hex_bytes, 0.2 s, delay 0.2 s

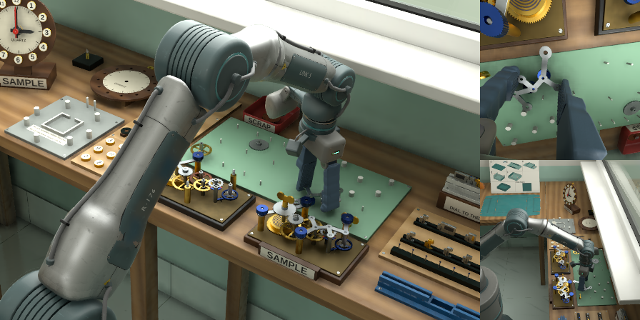R 176 922 1273, -5 100 8, -54 -9 84, 67. Base. Camera 934, 3 56 83, 100 -5 0

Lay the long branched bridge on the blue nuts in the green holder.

8087F482E8008008004CC800800800
